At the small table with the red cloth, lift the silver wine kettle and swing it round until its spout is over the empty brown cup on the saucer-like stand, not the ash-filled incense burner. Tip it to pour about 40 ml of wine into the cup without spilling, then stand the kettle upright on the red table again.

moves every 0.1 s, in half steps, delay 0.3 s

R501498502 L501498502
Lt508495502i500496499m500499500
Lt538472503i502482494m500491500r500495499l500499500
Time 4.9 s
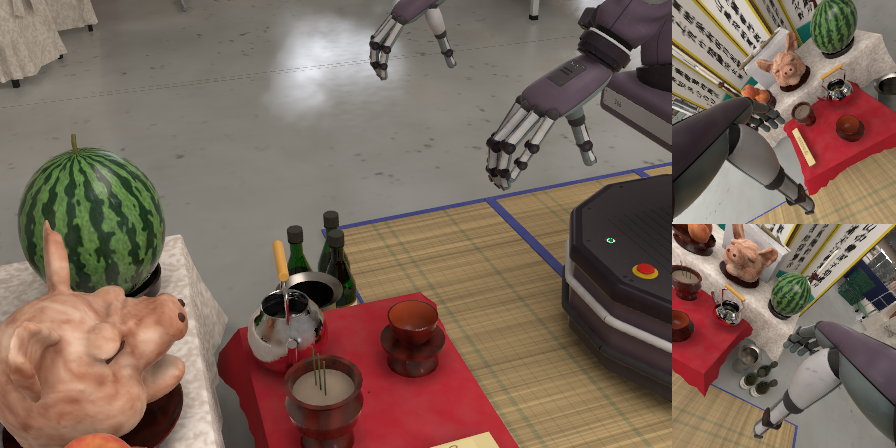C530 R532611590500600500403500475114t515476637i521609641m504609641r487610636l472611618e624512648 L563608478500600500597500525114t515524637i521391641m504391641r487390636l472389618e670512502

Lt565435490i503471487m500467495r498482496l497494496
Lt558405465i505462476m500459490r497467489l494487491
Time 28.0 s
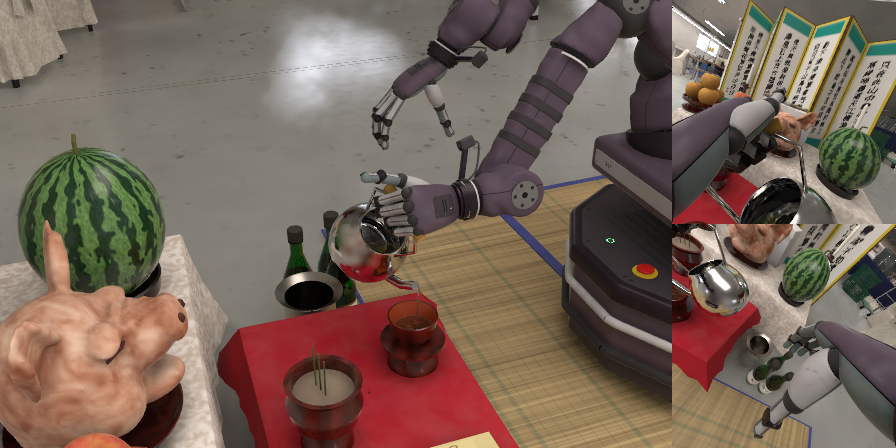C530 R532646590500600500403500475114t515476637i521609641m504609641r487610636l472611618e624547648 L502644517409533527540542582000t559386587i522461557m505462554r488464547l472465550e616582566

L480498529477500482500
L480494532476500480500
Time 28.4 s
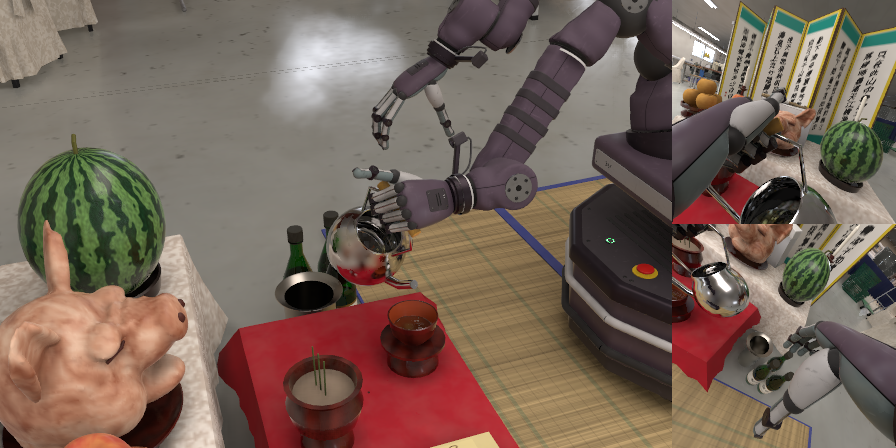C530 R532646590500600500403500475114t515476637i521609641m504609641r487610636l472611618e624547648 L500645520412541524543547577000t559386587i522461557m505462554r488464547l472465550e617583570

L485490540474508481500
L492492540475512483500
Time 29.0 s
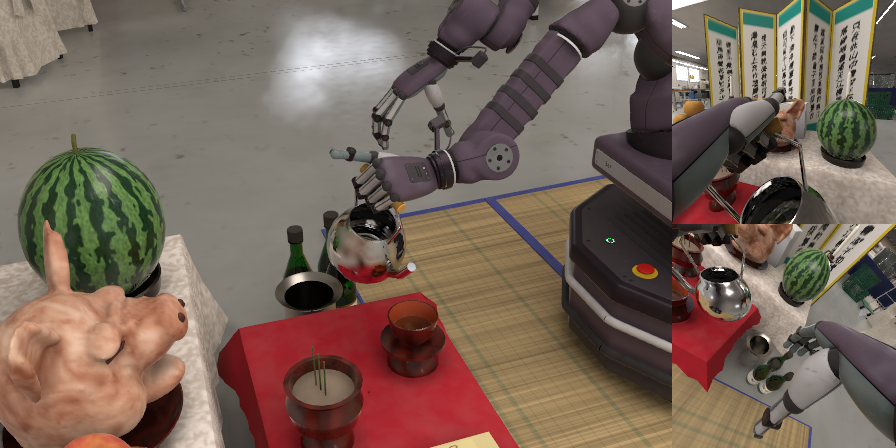C530 R532646590500600500403500475114t515476637i521609641m504609641r487610636l472611618e624547648 L496645530421559517555556562000t559386587i522461557m505462554r488464547l472465550e620583577

L485510521476520489500e491508494
L464518503478522490500
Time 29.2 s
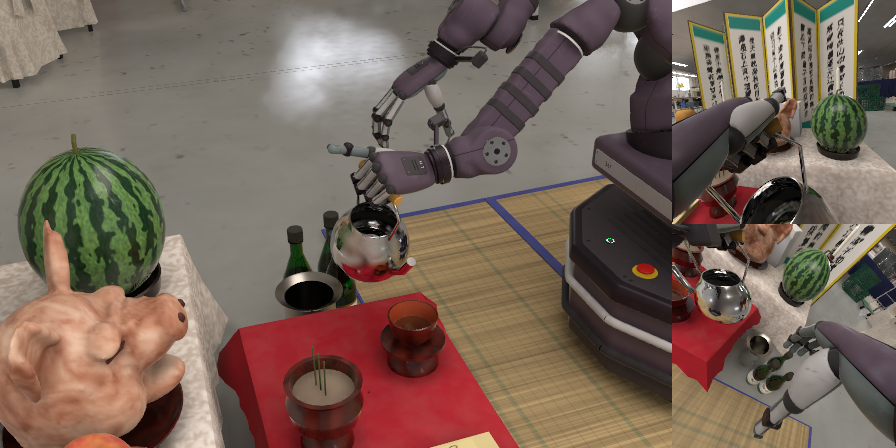C530 R532646590500600500403500475114t515476637i521609641m504609641r487610636l472611618e624547648 L497646535425564516562558553000t559386587i522461557m505462554r488464547l472465550e621583578

L441522478480520491500
L428522460484518493500
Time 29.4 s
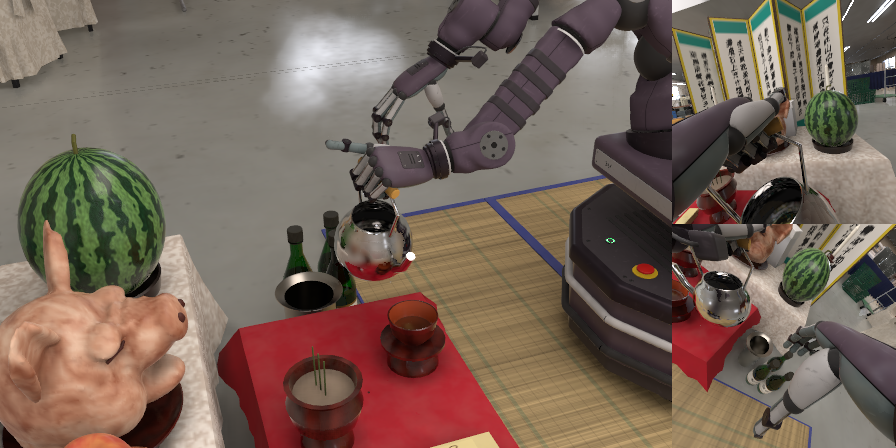C530 R532646591500600500403500475114t515476637i521609641m504609641r487610636l472611618e624547648 L496647537428567516566559547000t559386587i522461557m505462554r488464547l472465550e621583579

R502498499 L420522451488516496500
L415522447489516497500
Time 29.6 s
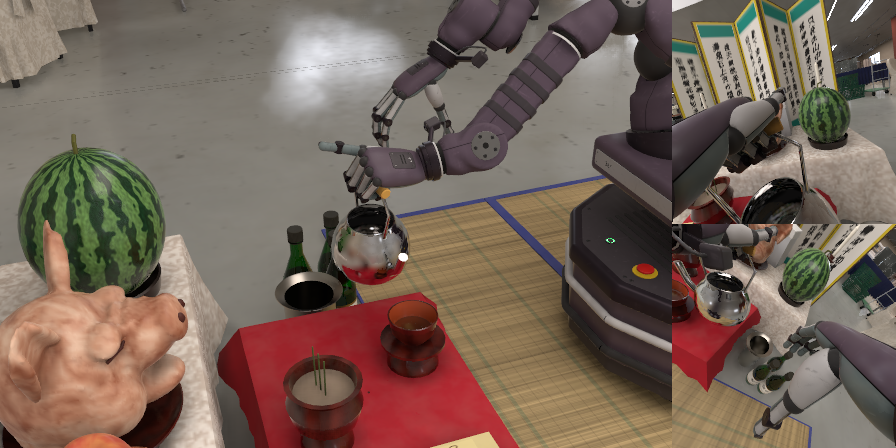C530 R532646590500600500403500475114t515476637i521609641m504609641r487610636l472611618e624547648 L492649536430570516570560539000t559386587i522461557m505462554r488464547l472465549e618585575

L414524445489516497500e443568409
L416526444489516497500
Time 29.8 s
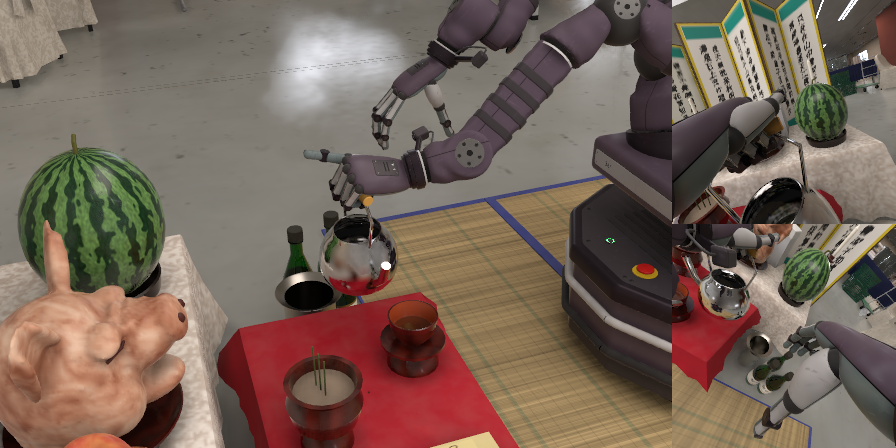C530 R532646590500600500403500475114t515476637i521609641m504609641r487610636l472611618e624547648 L485652532432572516572561533000t559386587i522461557m505462554r488464547l472465549e613589568

L420530448491516496500
L428536453492514498500
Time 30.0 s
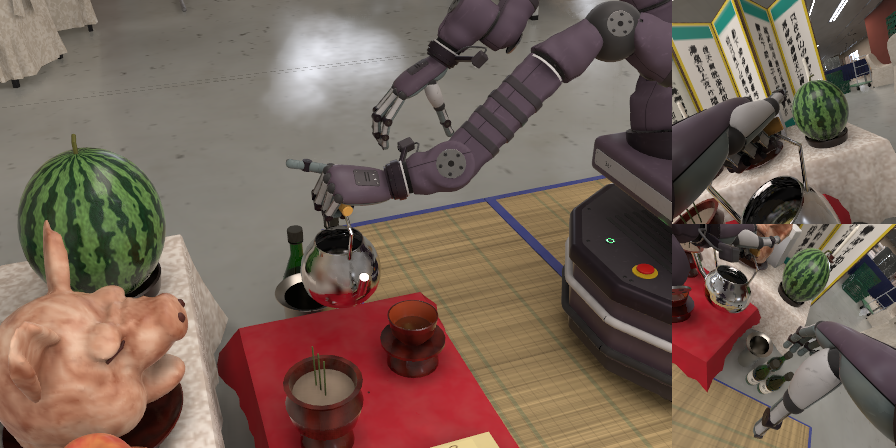C530 R532646590500600500403500475114t515476637i521609641m504609641r487610636l472611618e624547648 L475655526434573518575561526000t559386587i522460557m505462554r488464547l472465549e608594561

L446544463493512500500
L464552473496510500500
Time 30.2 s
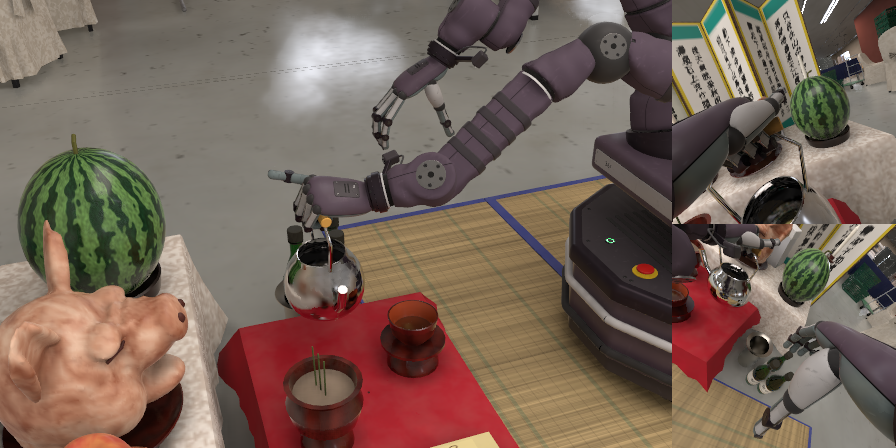C530 R532646590500600500403500475114t515476637i521609641m504609641r487610636l472611618e624547648 L470657523436574518576561522000t559386587i522460557m505462554r488464547l472465549e604601552

L482558486497508499500
L494560494498508501500
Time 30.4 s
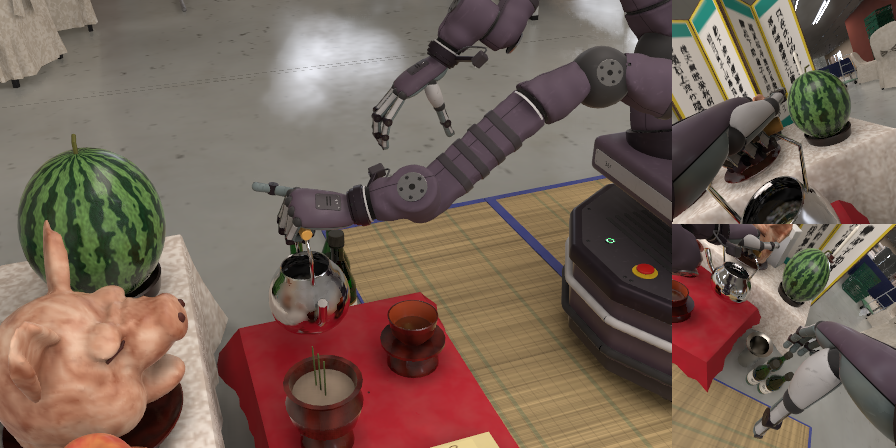C530 R532646590500600500403500475114t515476637i521609641m504609641r487610636l472611618e624547648 L464662519437575519578561516000t559386587i522460557m505462554r488464547l472465550e601608545

L500554500
L503546501500504500500
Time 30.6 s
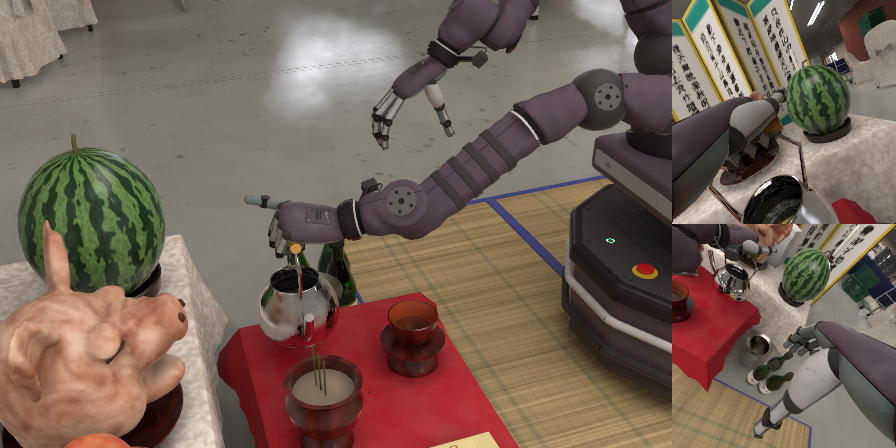C530 R532646590500600500403500475114t515476637i521609641m504609641r487610636l472611618e624547648 L463666518437575520578561514000t559386587i522460557m505462554r488464547l472465549e600615540

L502532499
L502522499l499499499
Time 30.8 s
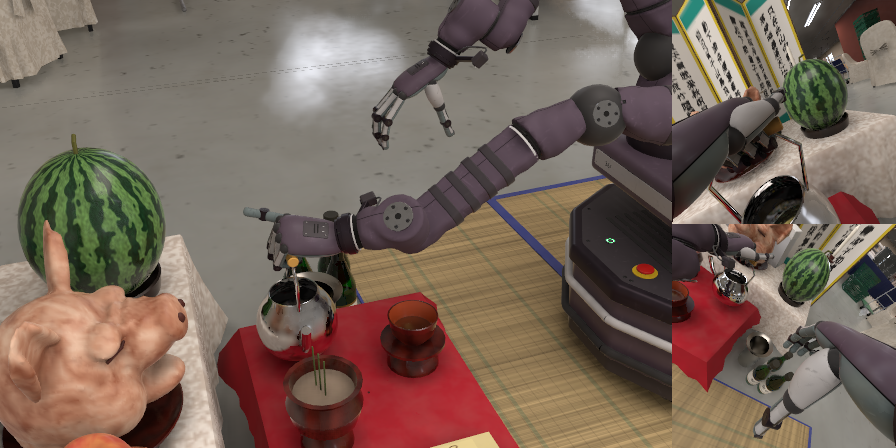C530 R532646590500600500403500475114t515476637i521609641m504609641r487610636l472611618e624547648 L462673518437575521578561513000t559386587i522460557m505462554r488464547l473465549e599619539

L502510499
L502504499497500499500
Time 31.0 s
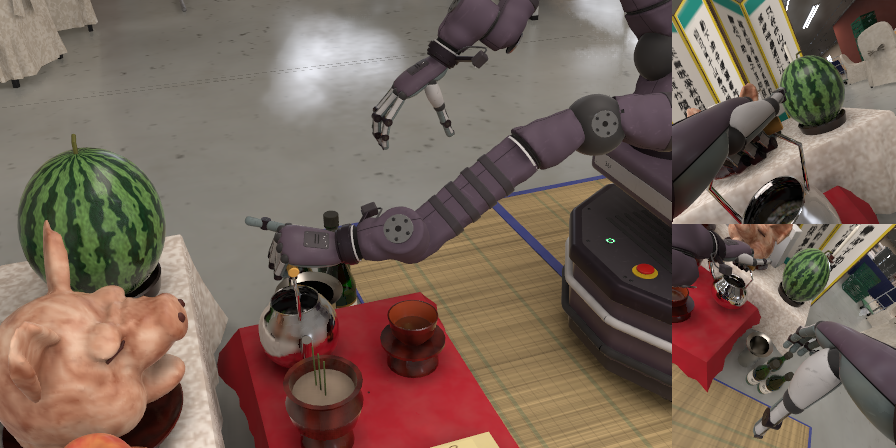C530 R532646590500600500403500475114t515476637i521609641m504609641r487610636l472611618e624547648 L462676519438575522578561512000t559386587i522460557m505462554r488464547l472465549e599622538

L503500501l500499499
hold
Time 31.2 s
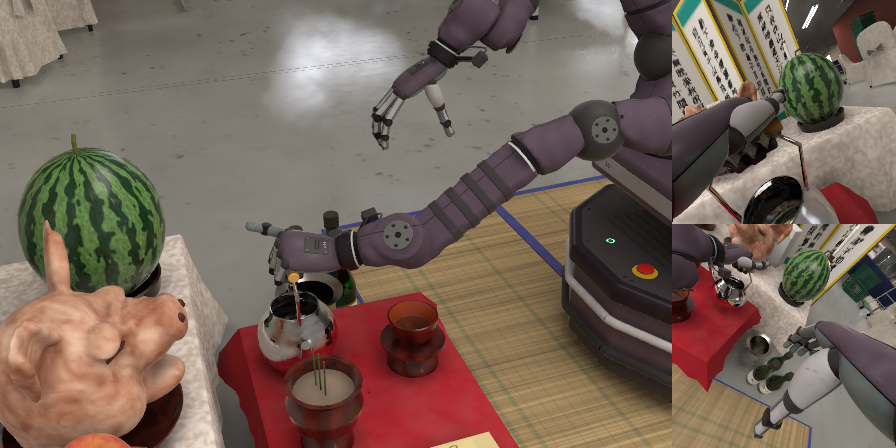C530 R532646590500600500403500475114t515476637i521609641m504609641r487610636l472611618e624547648 L462677518438575522578561512000t559386587i522460557m505462554r488464547l472465549e599623537

hold
Ll500499499
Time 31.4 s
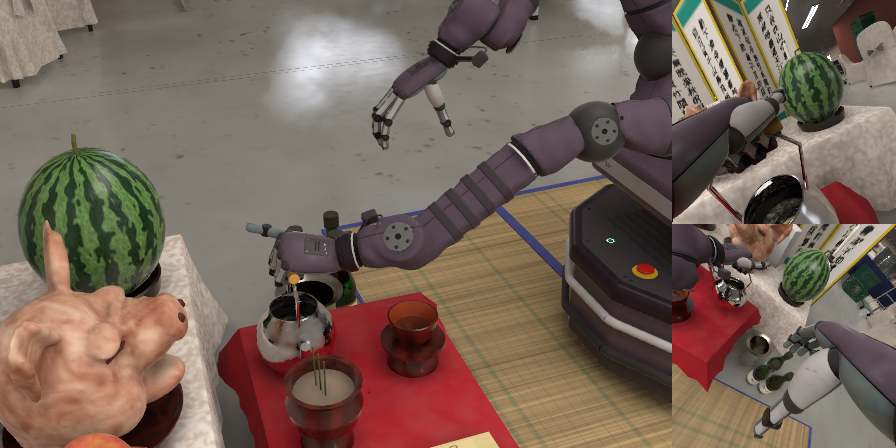C530 R532646590500600500403500475114t515476637i521609641m504609641r487610636l472611618e624547648 L462677518437575521578562512000t559386587i522460557m505462554r488464547l472465549e599624537

hold
L502500499500500500500t501500500i500500502m500501502r500501502l500501503
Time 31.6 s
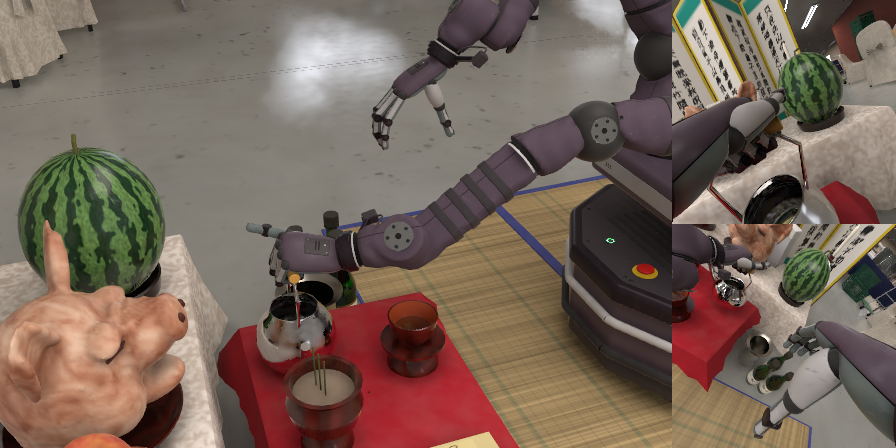C530 R532646590500600500403500475114t515476637i521609641m504609641r487610636l472611618e624547648 L462677518437575521578562512000t559386587i522460557m505463554r488464547l472465549e599623537

Lt505502501i499500525m500502528r501505527l501500523
Lt510504502i499478553m500481559r501488557l499483545
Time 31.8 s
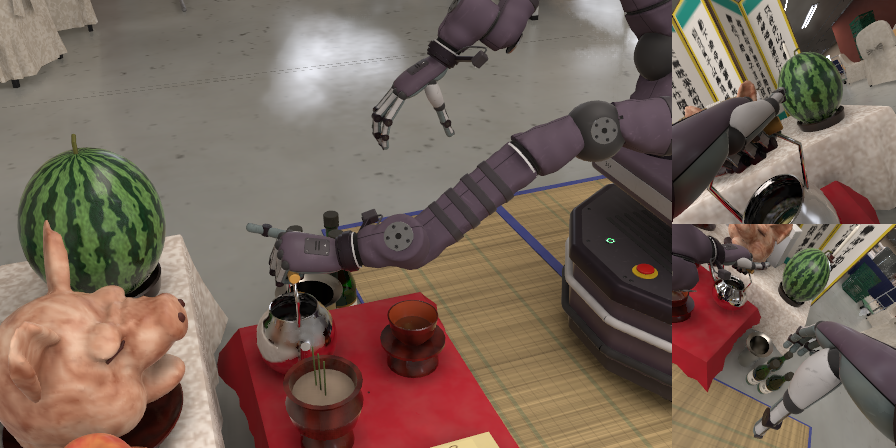C530 R532646590500600500403500475114t515476637i521609641m504609641r487610636l472611618e624547648 L463677518438575521578562512000t559386587i522460557m505463554r488464547l472466548e599623537

Lt510505502i501459553m500454564r499455566l497469545
Li501461531m500459537
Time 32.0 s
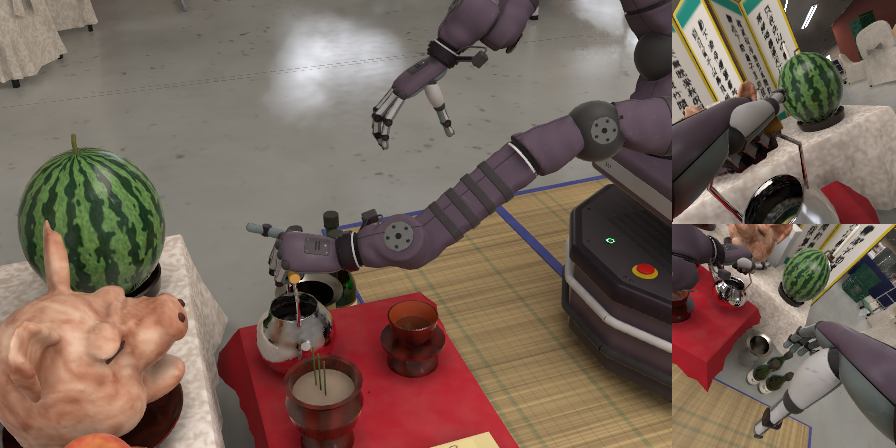C530 R532646590500600500403500475114t515476637i521609641m504609641r487610636l472611618e624547648 L462677518437575521578562512000t563387588i521463575m505467573r489471565l473468565e599623537

Lm500478511r498475513
Li500494502m500489503r499492502l499492503
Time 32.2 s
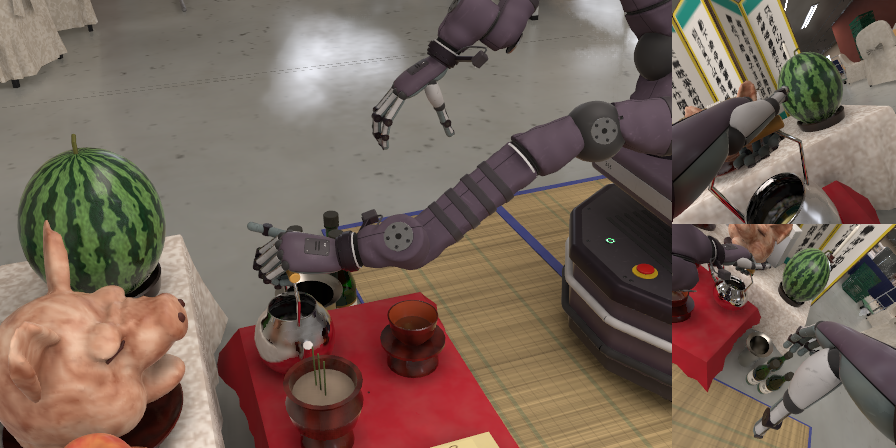C530 R532646590500600500403500475114t515476637i521609641m504609641r487610636l472611618e624547648 L462677518438575521578562512000t569390589i521441610m505445614r489452607l472451594e599624537

hold
L506492499m500495501
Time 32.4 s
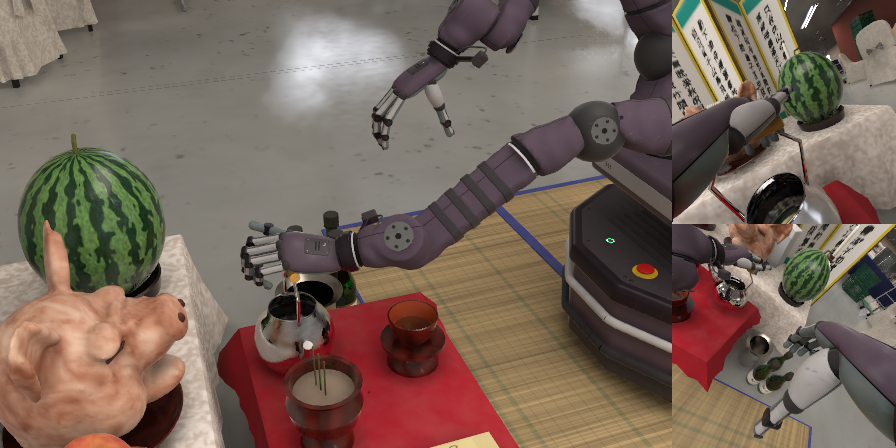C530 R532646590500600500403500475114t515476637i521609641m504609641r487610636l472611618e624547648 L463677518438575521578561512000t571391589i522421619m505423625r487426620l470437601e599624537

L513480494r500499500e501478513
L524462490
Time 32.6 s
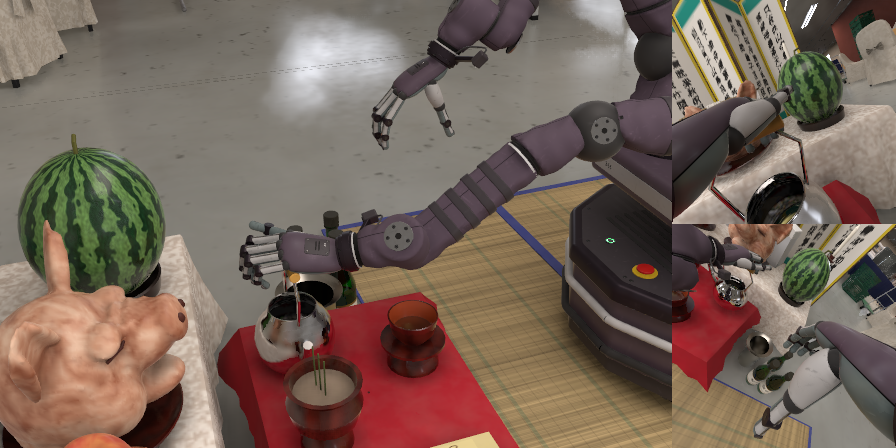C530 R532646590500600500403500475114t515476637i521609641m504609641r487610636l472611618e624547648 L463677518438575521578561512000t571391589i522420619m505417627r487424621l469433603e599623537

L535442485
L546428483
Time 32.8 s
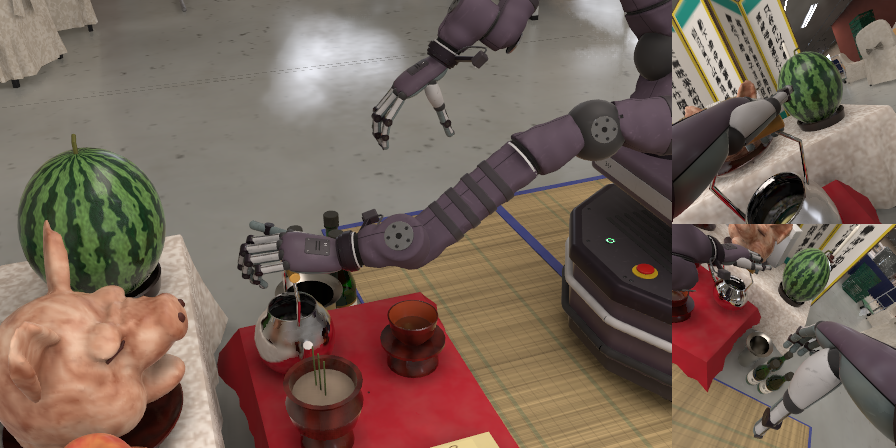C530 R532646590500600500403500475114t515476637i521609641m504609641r487610636l472611618e624547648 L464676518438575521578561512000t571391589i522420619m505416627r487423621l469432603e599622538

L551422480
L559422482
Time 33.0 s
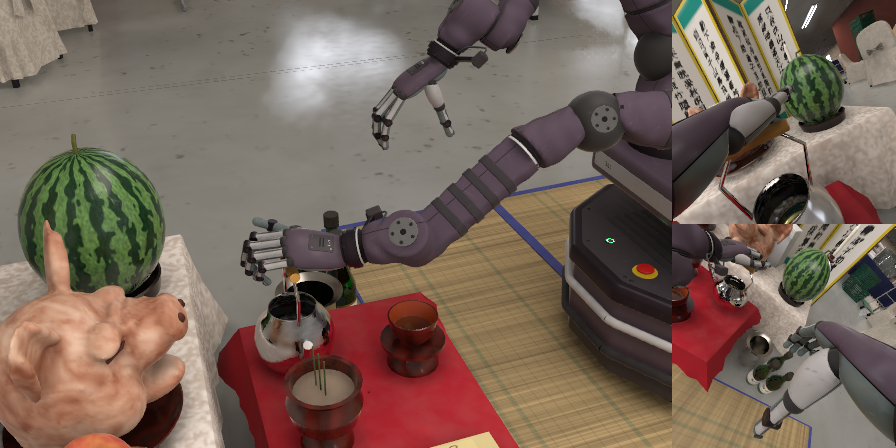C530 R532646590500600500403500475114t515476637i521609641m504609641r487610636l472611618e624547648 L466672517437575521578562512000t571391589i522420619m505416627r487423621l469432603e599616540

L570426484e531398523
L587434492e537398533
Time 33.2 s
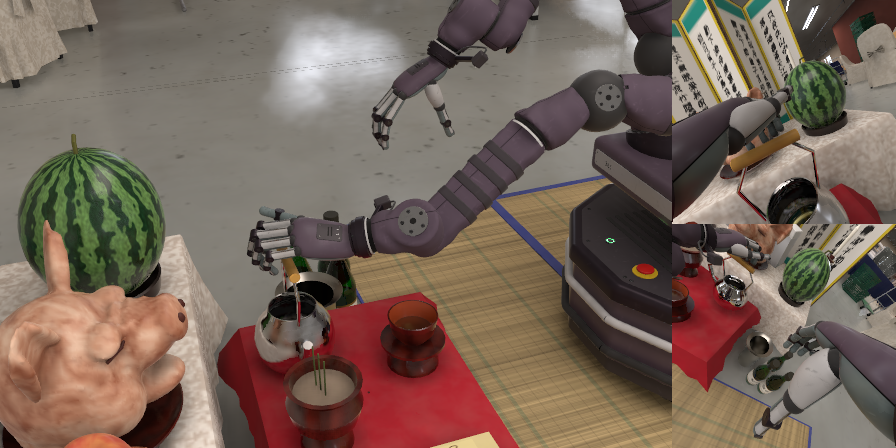C530 R532646590500600500403500475114t515476637i521609641m504609641r487610636l472611618e624547648 L471664515437575521578562512000t571391589i522420619m505416627r487423621l469432603e601608542

L604448501e544400541
L617460509e552402541
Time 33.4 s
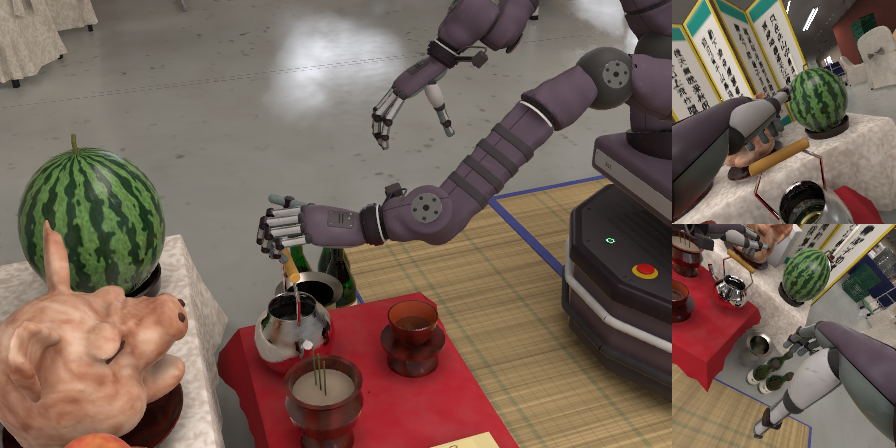C530 R532646590500600500403500475114t515476637i521609641m504609641r487610636l472611618e624547648 L475659514437575521578562512000t571391589i522420619m505416627r487423621l469432603e603599544

L624470514e556406540
L628472516e560412536
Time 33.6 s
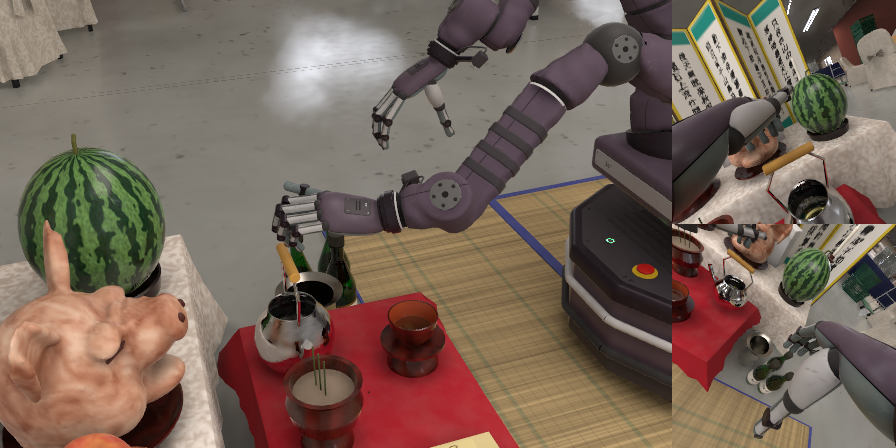C530 R532646590500600500403500475114t515476637i521609641m504609641r487610636l472611618e624547648 L486654514437575521577562512000t571391589i522420619m505416627r487423621l469432603e607590548

L628474516e562418532
L630474515e565422525
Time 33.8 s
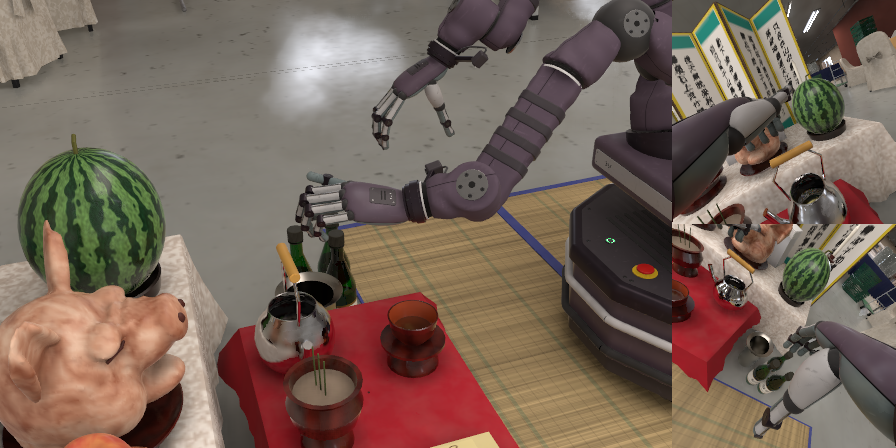C530 R532646590500600500403500475114t515476637i521609641m504609641r487610636l472611618e624547648 L496651515437575521577562512000t571391589i522420619m505416627r487423621l469432603e612582552

L628474516e568426521
L626474516e569430516
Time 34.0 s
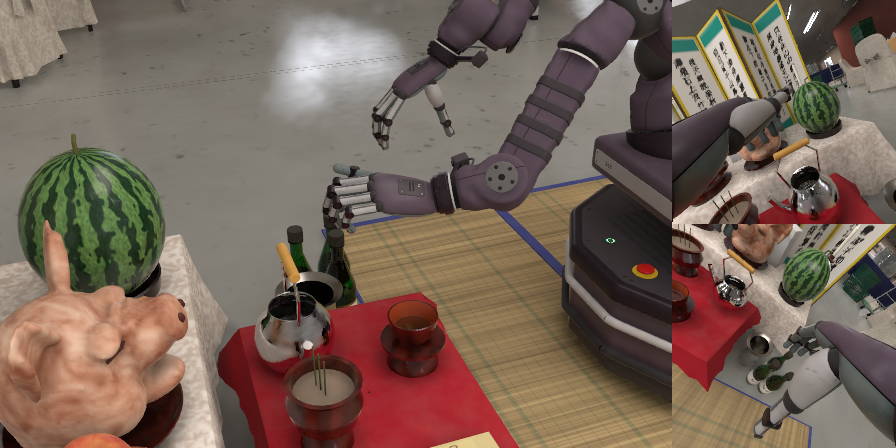C530 R532646590500600500403500475114t515476637i521609641m504609641r487610636l472611618e624547648 L504649516437575521577562512000t571391589i522420619m505416627r487423621l469432603e617575555

L616476515e567438512
L600480513e559448508
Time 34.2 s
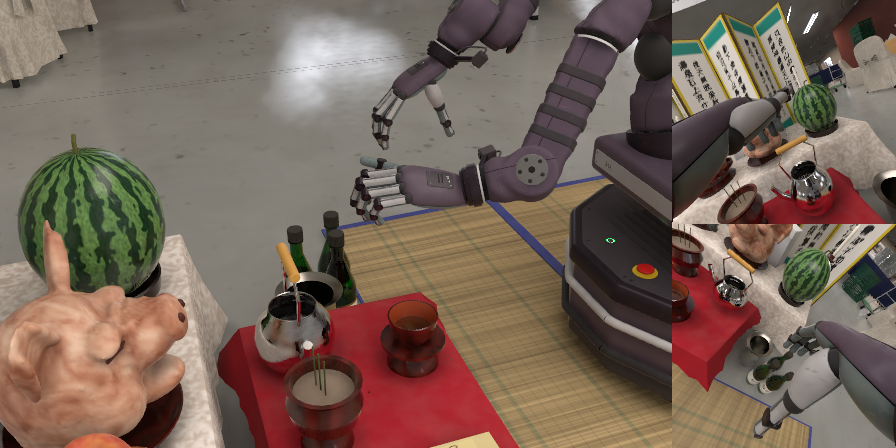C530 R532646590500600500403500475114t515476637i521609641m504609641r487610636l472611618e624547648 L518647517437575521577562512000t571391589i522420619m505416627r487423621l469432603e622568557

L577484510e545460505
L551490506e532474501
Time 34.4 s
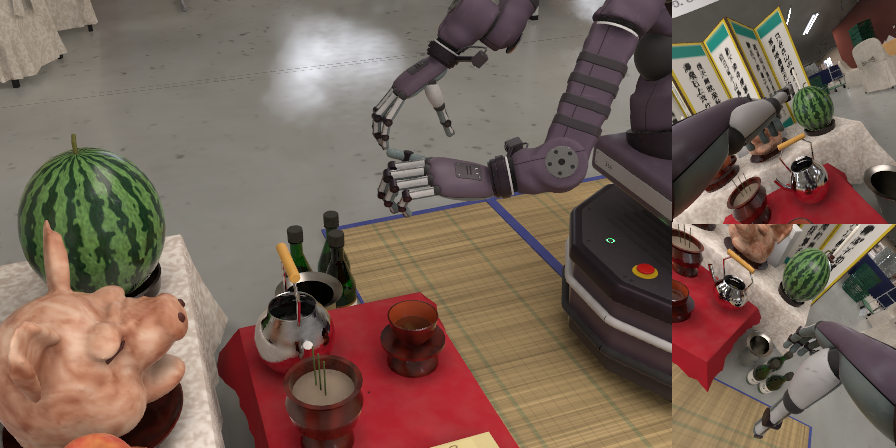C530 R532646590500600500403500475114t515476637i521609641m504609641r487610636l472611618e624547648 L525645518437575521577562512000t571391589i522420619m505416627r487423621l469432603e628563558

L527494505
hold
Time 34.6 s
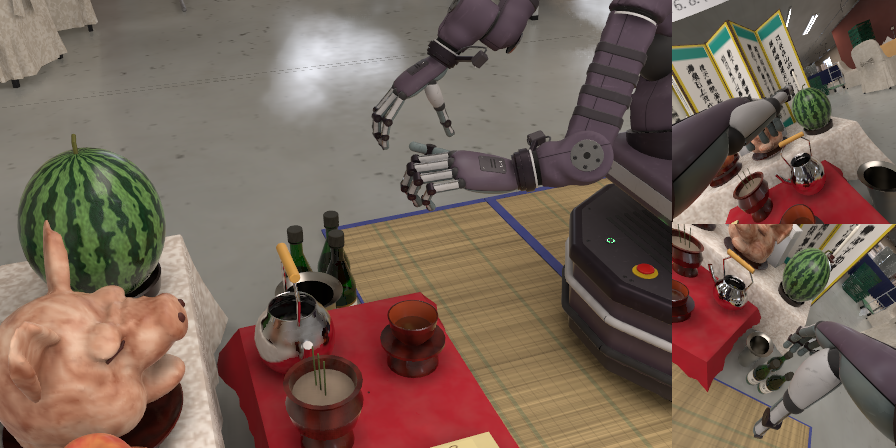C530 R532646590500600500403500475114t515476637i521609641m504609641r487610636l472611618e624547648 L533644519437575521578562512000t571391589i522420619m505416627r487423621l469432603e633559559

L504498500
L502498499
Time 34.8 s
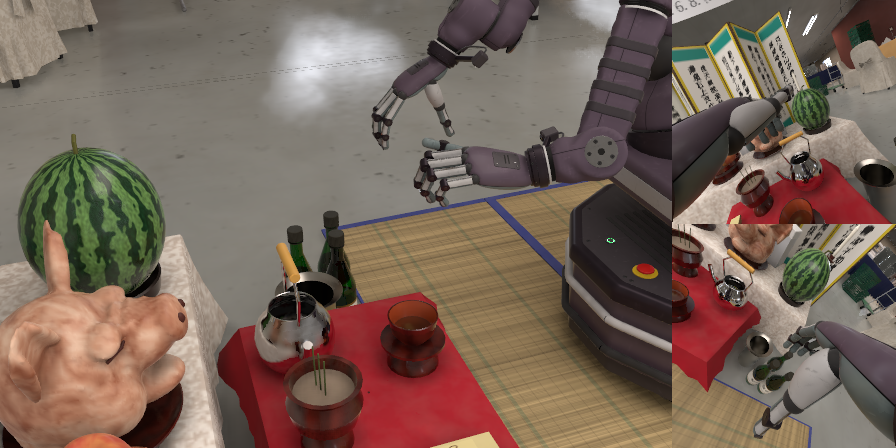C530 R532646590500600500403500475114t515476637i521609641m504609641r487610636l472611618e624547648 L536643520437575521578562512000t571391589i522420619m505416627r487423621l469432603e635558559

hold
hold
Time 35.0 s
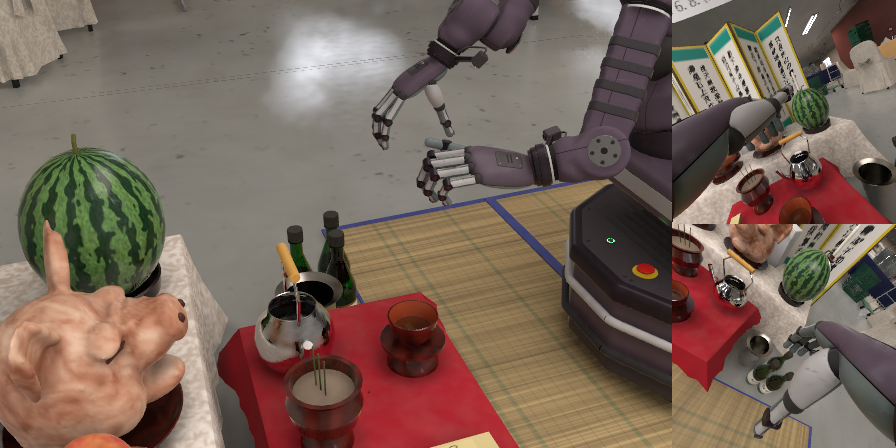C530 R532646590500600500403500475114t515476637i521609641m504609641r487610636l472611618e624547648 L536643520437575521578562512000t571391589i522420619m505416627r487423621l469432603e635557559

hold
hold
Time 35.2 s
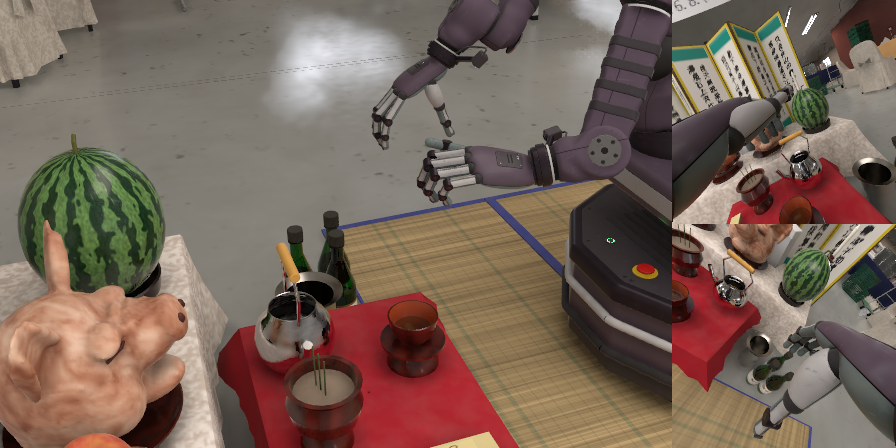C530 R532646590500600500403500475114t515476637i521609641m504609641r487610636l472611618e624547648 L536643520438575521578561512000t571391589i522420619m505416627r487423621l469432603e635557559

hold
hold
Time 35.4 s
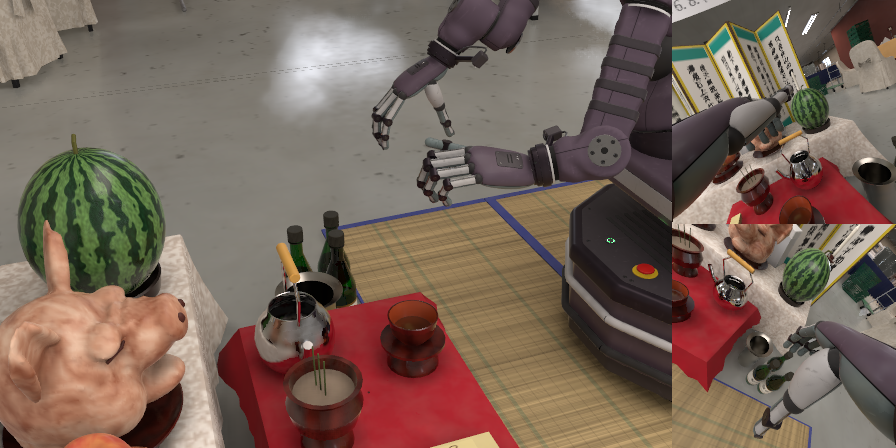C530 R532646590500600500403500475114t515476637i521609641m504609641r487610636l472611618e624547648 L536643520438575521578561512000t571391589i522420619m505416627r487423621l469432603e635557559

hold
hold
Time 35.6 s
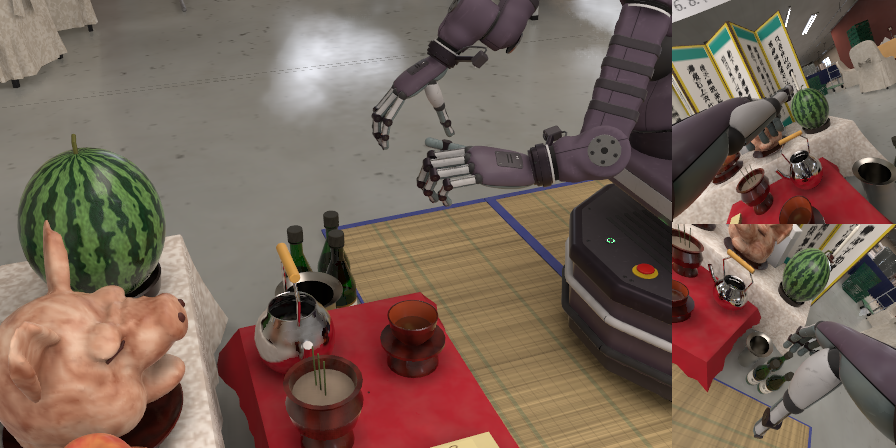C530 R532646590500600500403500475114t515476637i521609641m504609641r487610636l472611618e624547648 L536643520438575521578561512000t571391589i522420619m505416627r487423621l469432603e635557559

hold
hold
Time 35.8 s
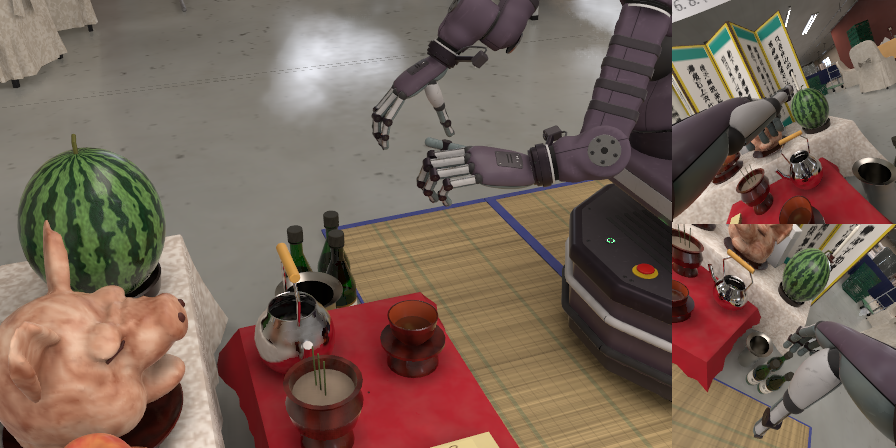C530 R532646590500600500403500475114t515476637i521609641m504609641r487610636l472611618e624547648 L536643520438575521578561512000t571391589i522420619m505416627r487423621l469432603e635557559

hold
hold
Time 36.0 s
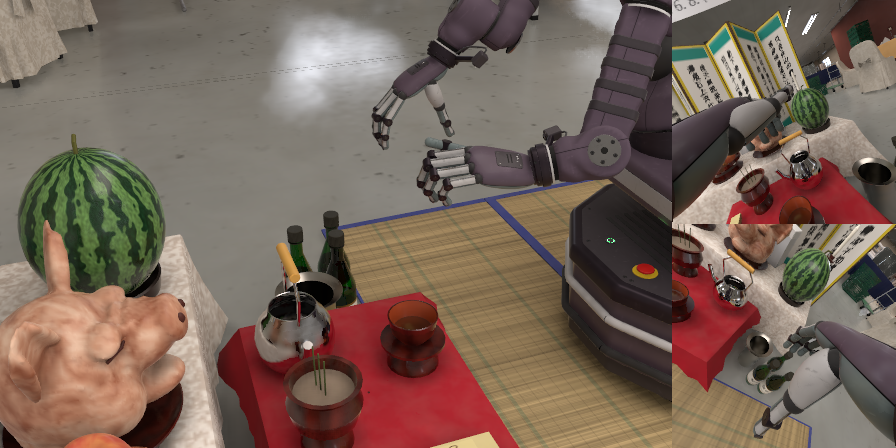C530 R532646590500600500403500475114t515476637i521609641m504609641r487610636l472611618e624547648 L536643520438575521578561512000t571391589i522420619m505416627r487423621l469432603e635557559

hold
hold
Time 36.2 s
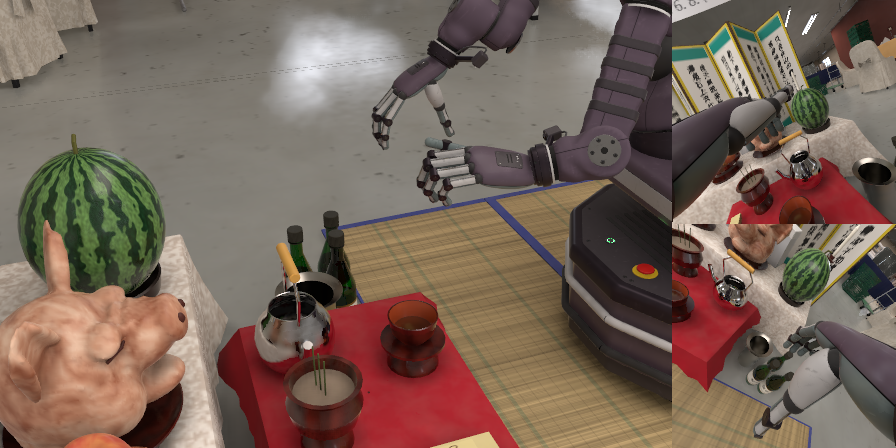C530 R532646590500600500403500475114t515476637i521609641m504609641r487610636l472611618e624547648 L536643520438575521578561512000t571391589i522420619m505416627r487423621l469432603e635557559

hold
hold
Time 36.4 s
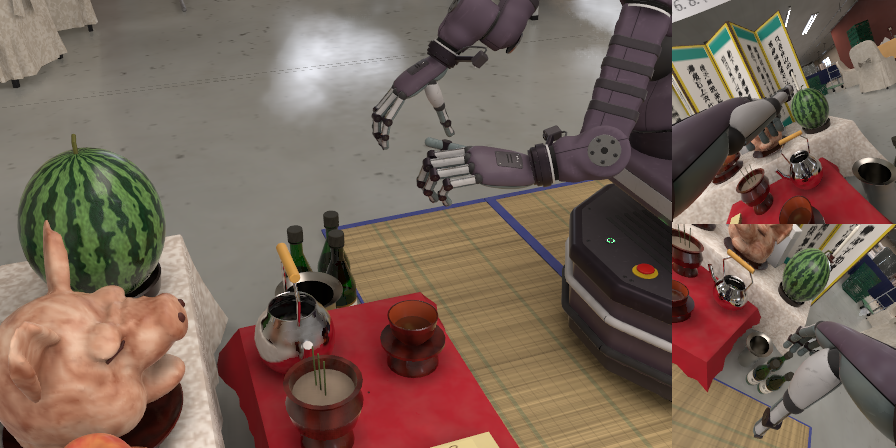C530 R532646590500600500403500475114t515476637i521609641m504609641r487610636l472611618e624547648 L536643520438575521578561512000t571391589i522420619m505416627r487423621l469432603e635557559

done
